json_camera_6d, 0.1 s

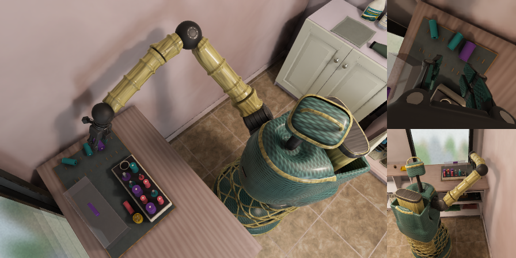R -447 61 1157, -38 53 76, 54 -54 65, 50. Base. Camera 1212, 3 -47 -88
{"arm": {"position": [-0.447, 0.061, 1.157], "rotation": [-0.752, -0.653, 0.087, 0.541, -0.537, 0.647], "gripper": 0.050}, "base": [0.000, 0.000, 0.000]}

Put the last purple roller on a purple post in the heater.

{"arm": {"position": [-0.464, 0.058, 1.188], "rotation": [-0.712, -0.667, 0.219, 0.647, -0.502, 0.573], "gripper": 0.050}, "base": [0.000, 0.000, 0.000]}
